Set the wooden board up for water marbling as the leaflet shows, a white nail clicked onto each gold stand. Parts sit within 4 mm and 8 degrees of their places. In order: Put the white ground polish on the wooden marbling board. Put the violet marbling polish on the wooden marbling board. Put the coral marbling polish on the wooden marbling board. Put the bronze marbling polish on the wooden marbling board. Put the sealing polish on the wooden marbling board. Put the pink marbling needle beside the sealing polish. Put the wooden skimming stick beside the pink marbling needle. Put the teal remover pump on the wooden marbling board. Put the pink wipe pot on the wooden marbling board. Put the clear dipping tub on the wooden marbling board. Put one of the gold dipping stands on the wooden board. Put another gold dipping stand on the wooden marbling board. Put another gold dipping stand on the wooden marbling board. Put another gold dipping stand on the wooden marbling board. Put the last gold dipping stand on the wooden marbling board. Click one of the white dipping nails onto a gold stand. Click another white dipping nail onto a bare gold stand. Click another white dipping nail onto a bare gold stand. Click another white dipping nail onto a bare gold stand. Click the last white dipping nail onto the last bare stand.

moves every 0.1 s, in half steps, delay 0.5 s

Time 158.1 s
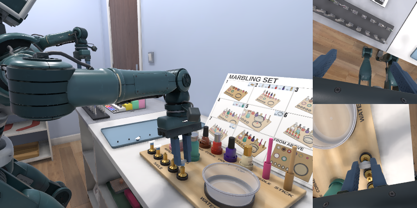C513 R515571366507599487413500451023e456510323 L400520526501600500565499424110e328478544

R502506499
R502510499
R502514499
R502516499
hold
R500508500
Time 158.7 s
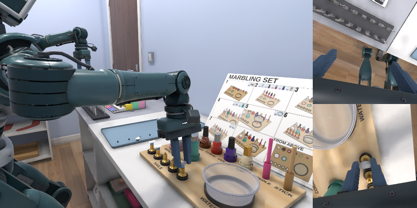C513 R515572366508599487413500451023e456510323 L400520526501600500565499424110e328478544

R500496500
R500490500
hold
hold
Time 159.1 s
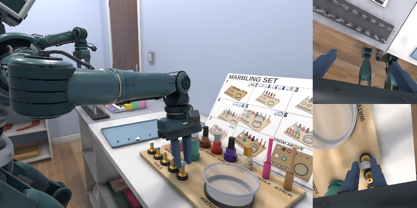C513 R516572366508599486413500451023e456510323 L400520526501600500565499424110e328478544

hold
hold
R501504502
R500508500
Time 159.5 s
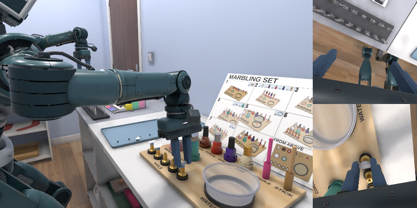C513 R516571366507599486413500451023e456510323 L400520526501600500565499424110e328478544

R500510500
hold
hold
hold
R501500502500500500513
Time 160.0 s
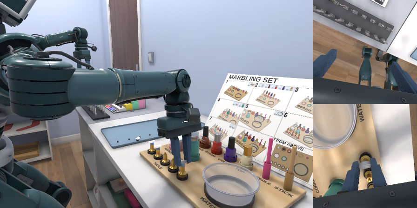C513 R516571366508599486413500451023e456510323 L400520526501600500565499424110e328478544

hold
hold
hold
R499484503
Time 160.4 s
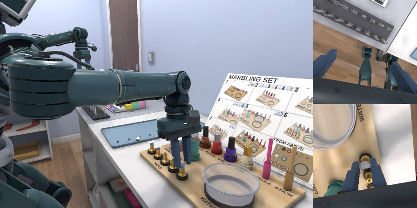C513 R515572366508599486413500451023e456510323 L400520526501600500565499424110e328478544

R499454507500498500500
R497436533500496500500
R493436572500494500500
R491450602500492500500
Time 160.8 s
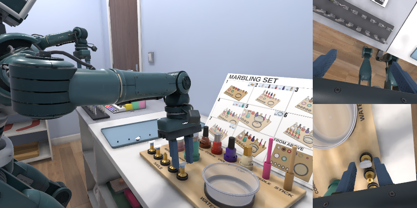C513 R516572366508599486413500451036e456510323 L400520526501600500565499424110e328478544

R490470621500490500500
R490488630500490500500e566452576
R490500630501490502500e561450583
R488508631503488501500
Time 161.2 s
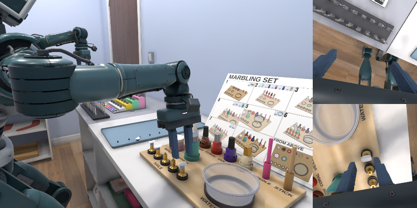C513 R515564369508599487414500449036e457509324 L400520526501600500565499424110e328478544

R490510630502488499500
R488512631500490500500
R488512631501490502500
R490512630503490501500
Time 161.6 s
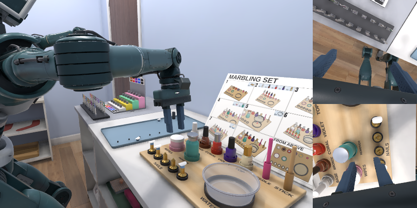C513 R514556394509599487417500444036e469500337 L400520526501600500565499424110e328478544

R490512630503488501500e519490619
R488512631502488499500
R489512628500490500500
R489514628500490500500
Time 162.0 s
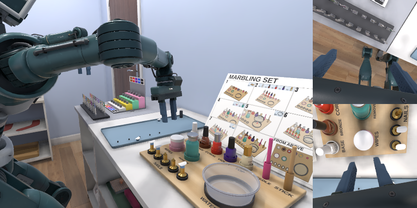C513 R511558422510599487422500438036e481492359 L400520526501600500565499424110e328478544

R490516630502490499500
R491524627502490499500
R492536620501490502500
R494548599501490502500
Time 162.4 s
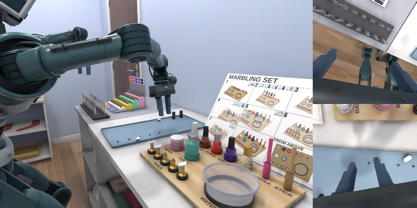C513 R509561450510599489427500431036e485491385 L400520526501600500565499424110e328478544

R496558565502494499500
R499550532
R503526510
hold
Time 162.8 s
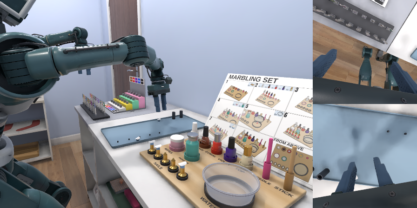C513 R507565478511599489432499426036e481495412 L400520526501600500565499424110e328478544

hold
hold
hold
hold
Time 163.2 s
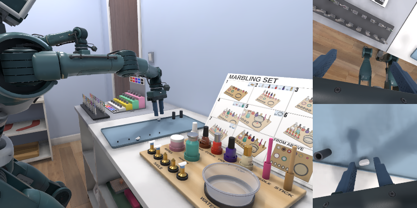C513 R505575493511599490436499423036e472505430 L400520526501600500565499424110e328478544

R502500499
hold
R502500499
hold
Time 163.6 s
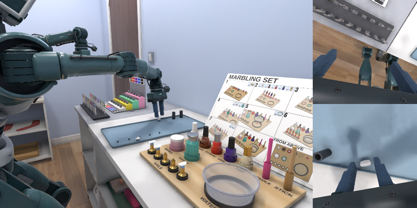C513 R506576493511599491436500423036e472506430 L400520526501600500565499424110e328478544

hold
R498514501
R499526503
R499528503
R501522502
R500514500500498500500
hold
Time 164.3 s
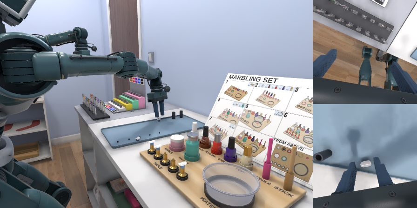C513 R506576493511599491436500423036e472506430 L400520526501600500565499424110e328478544

hold
hold
hold
R500500500500500500464
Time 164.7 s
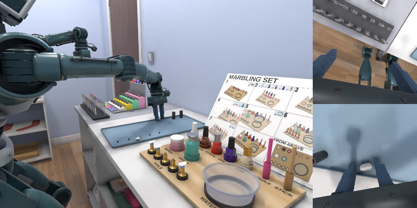C513 R506581494511599490436500423036e471509432 L400520526501600500565499424110e328478544

hold
hold
hold
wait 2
R500490496
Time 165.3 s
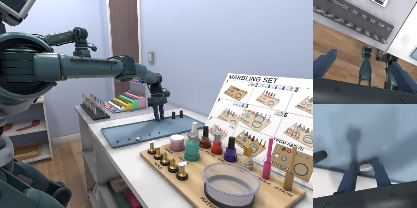C513 R506582494511599491436500423027e471509432 L400520526501600500565499424110e328478544

R499474489500502500500
R502464465500504500500
R502468431500506500500
R503476399500510500500
R502480381500512500500
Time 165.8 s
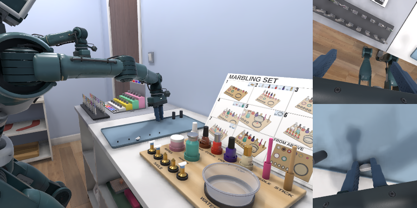C513 R506582494511599491436500423023e471509432 L400520526501600500565499424110e328478544

R501480375500512500500e535460375
R502480372500512500500
R501482375499512503500
R503484374498512501500
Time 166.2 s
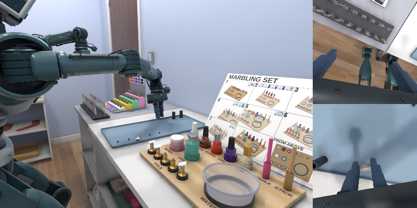C513 R506576486512599490435500424023e477503422 L400520526501600500565499424110e328478544

R502484372498512501500
R502482372498512501500
R502482372498512501500
R502482372500512500500
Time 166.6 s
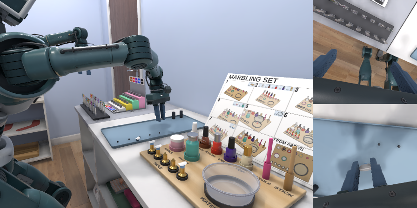C513 R506572460511599490428501430023e485495395 L400520526501600500565499424110e328478544

R502484372500512500500
R502484372498512501500
R502486372498512501500
R501492379498512501500
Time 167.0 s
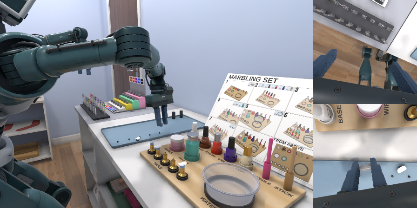C513 R506568433509599489422500437023e484494368 L400520526501600500565499424110e328478544

R500506398498510501500
R501524429498508501500
R502528461
R500516484
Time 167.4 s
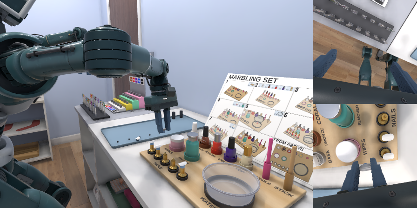C513 R506564406508599489417501444023e474498343 L400520526501600500565499424110e328478544

R500504496
R500500500
hold
R500504500
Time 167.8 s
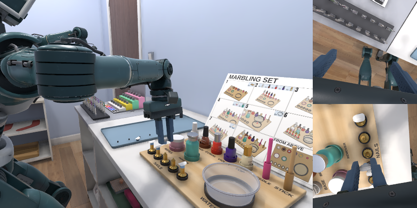C513 R506565385506599489413500450023e462505328 L400520526501600500565499424110e328478544

R500512500
R500518500
R501522502
R500518500
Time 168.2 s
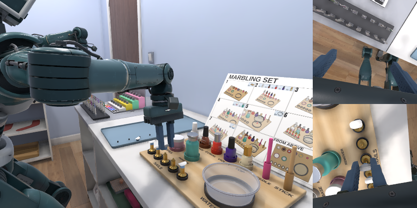C513 R506567383506599488413500450023e461506327 L400520526501600500565499424110e328478544

R500508500
hold
hold
hold
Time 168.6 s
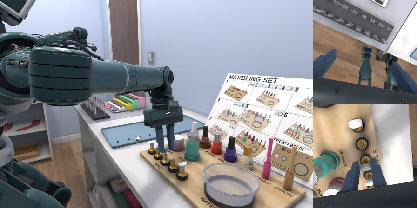C513 R506570383506599488413500450023e461506327 L400520526501600500565499424110e328478544

R500506500
R502508499
R502512499
R502516499
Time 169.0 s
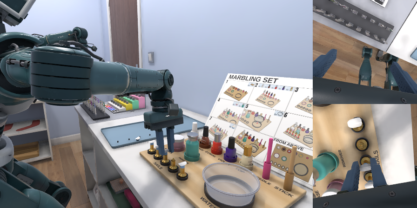C513 R506572383506599488413499450023e461506328 L400520526501600500565499424110e328478544

R499518498
R502514499
R500502500
R500492500
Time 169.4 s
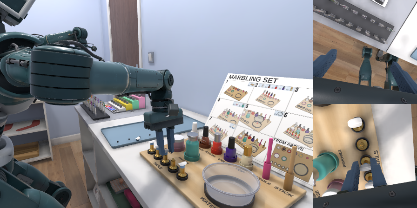C513 R506572383507599488413500450023e461506328 L400520526501600500565499424110e328478544

R500490500
hold
hold
hold
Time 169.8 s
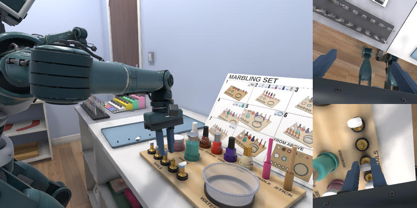C513 R506572383506599488413500450023e461506328 L400520526501600500565499424110e328478544

R500504500
R500510500
hold
hold
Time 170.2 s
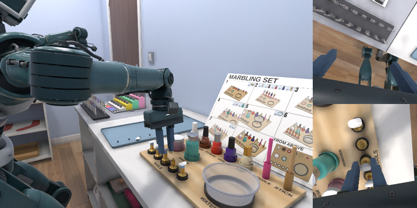C513 R506571383506599488413500450023e461506327 L400520526501600500565499424110e328478544

hold
R501500502500500500513
hold
R500500500
hold
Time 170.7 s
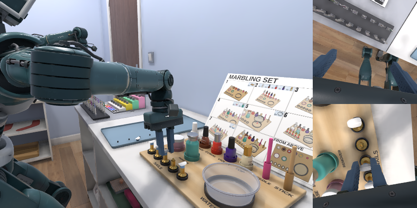C513 R506572383506599488413499450023e461506328 L400520526501600500565499424110e328478544

R499488503
R494466510499496498500
R483458532496490497500
R465468562495480496500
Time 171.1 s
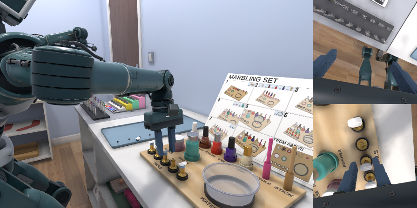C513 R506572383506599488413499450036e461506328 L400520526501600500565499424110e328478544

R452486589493472495500
R445502604493466495500e557462569 Le500500500
R444510607493464495500e561456583
R445512609494464492500e560460604
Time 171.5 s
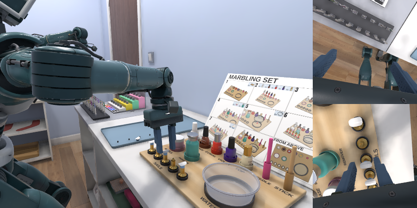C513 R505569384507599488414500449036e461506328 L400520526501600500565499424110e328478544

R442518608494466492500e555466616
R442522608496466493500
R452530592497472495500
R466542564498480496500
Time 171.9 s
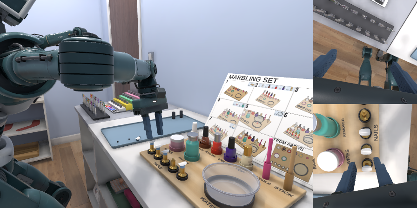C513 R496565401513598485425500434036e470501337 L400520526501600500565499424110e328478544

R481540537501488497500
R492520515
hold
R502500499
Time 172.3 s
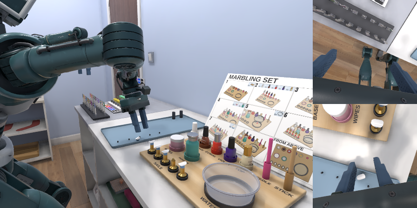C513 R484568424523596484444500417036e482493362 L400520526501600500565499424110e328478544

hold
R502508499
R500520500
R500528500
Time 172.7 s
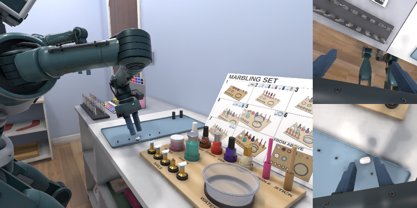C513 R479575434526595486453500412036e485495375 L400520526501600500565499424110e328478544

R500528500
R500520500
R499510498
hold
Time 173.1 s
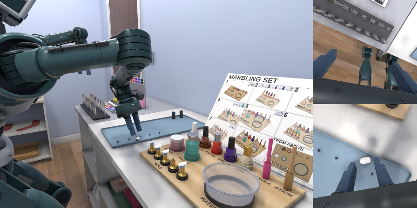C513 R479576434526596486453500412036e485495374 L400520526501600500565499424110e328478544

R500500500
hold
R501500502500500500464
hold
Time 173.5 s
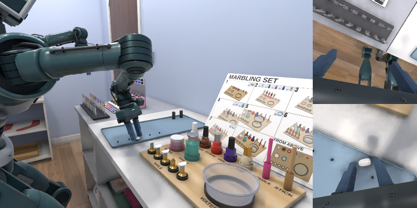C513 R479581434526596486453500412036e486498376 L400520526501600500565499424110e328478544

R500500500
hold
hold
hold
R500486500e499486498
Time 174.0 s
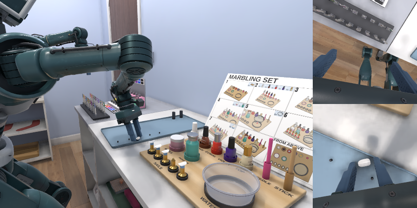C513 R479582434526596486453500412032e486498376 L400520526501600500565499424110e328478544

R503462496
R510442481500504500500
R523430454498512501500
R536432428498520501500
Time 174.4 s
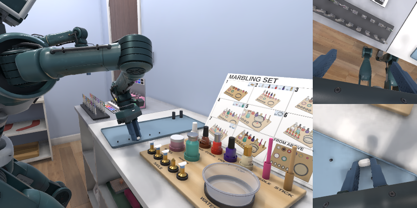C513 R479582434526596486453500412023e486498376 L400520526501600500565499424110e328478544

R548448408500526500500
R557466395500530500500
R559482389498532501500
R559490389498532501500
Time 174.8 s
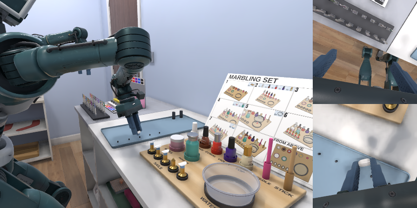C513 R481573431526596486451500413023e485494372 L400520526501600500565499424110e328478544

R560494388500532500500
R558500392500530500500
R557506395498530501500
R547516414497526499500
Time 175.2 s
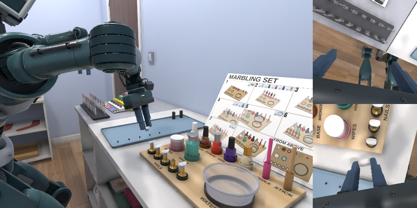C513 R491562411522596482435500424023e477495350 L400520526501600500565499424110e328478544

R534530441499518498500
R520532469499508498500
R507518487
hold
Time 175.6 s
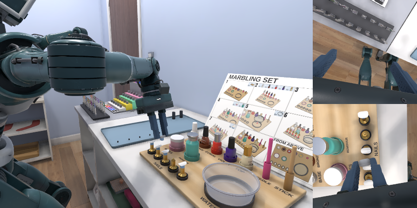C513 R504562387516596478419500441023e466503332 L400520526501600500565499424110e328478544

R498498501500500500500
hold
R501504502
R501512502
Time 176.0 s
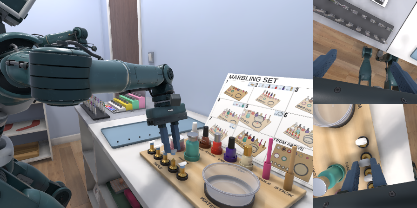C513 R510567376514596475413500450023e461506327 L400520526501600500565499424110e328478544

R498518501
R498522501
R500518500
hold
hold
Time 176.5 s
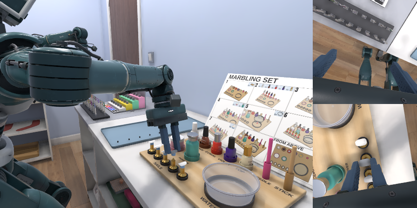C513 R510567376514596475413500450023e461506327 L400520526501600500565499424110e328478544

hold
R500506500
R500508500
R502512499
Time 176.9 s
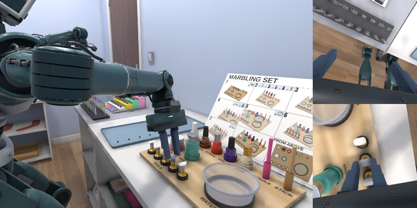C513 R510571376514596475413500450023e461506328 L400520526501600500565499424110e328478544

R502516499
R501516497
hold
R500502500
R500492500
R500490500
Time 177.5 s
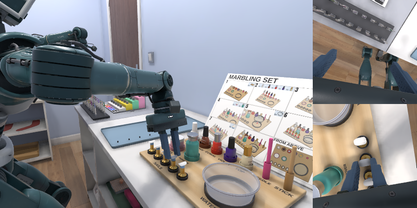C513 R510571376515596475413500450023e462506328 L400520526501600500565499424110e328478544

hold
hold
hold
R500506500
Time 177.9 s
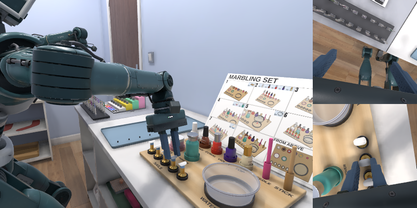C513 R510571376514596475413500450023e462506328 L400520526501600500565499424110e328478544

R500510500
hold
hold
hold
R501500502500500500513
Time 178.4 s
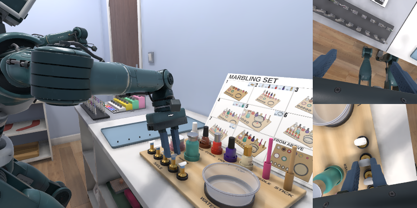C513 R510570376514596475413500450023e461506328 L400520526501600500565499424110e328478544

hold
hold
hold
R499484498
R499454498
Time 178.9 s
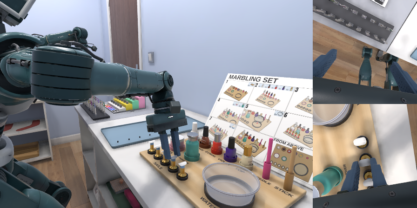C513 R510571376514596475413500450023e461506328 L400520526501600500565499424110e328478544

R498420501
R497396499501500502500
R497394499506500503500
R498404501513500507500
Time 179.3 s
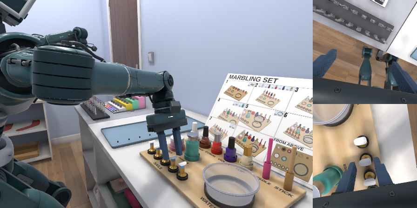C513 R510571376514596475413500450036e462506328 L400520526501600500565499424110e328478544

R496434502511500508500
R498470501
R500494500501500502500
hold
